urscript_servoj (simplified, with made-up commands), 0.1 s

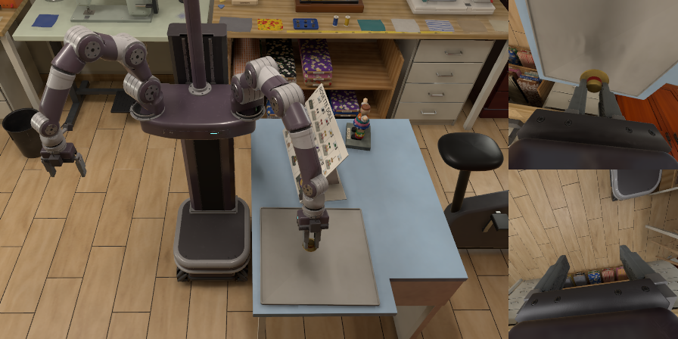R joints 43 8 37 96 0 39 -43, 323 -432 248, 0 0 -100, 0 100 0, 94. L joints 26 39 36 66 20 22 -40, 548 397 148, 33 2 -94, -7 100 0, 25. Torso joints 813. Base. Camera 1305 183 1374, -66 2 -75, 1 100 1
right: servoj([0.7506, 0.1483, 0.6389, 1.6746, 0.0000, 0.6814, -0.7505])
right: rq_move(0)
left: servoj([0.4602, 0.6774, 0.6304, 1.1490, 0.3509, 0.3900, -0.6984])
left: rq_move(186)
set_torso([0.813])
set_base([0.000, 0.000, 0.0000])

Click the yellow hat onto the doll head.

left: servoj([0.5350, 0.5250, 0.6597, 1.2743, 0.3304, 0.4186, -0.7174])
left: rq_move(215)
set_base([0.000, 0.000, -0.0001])
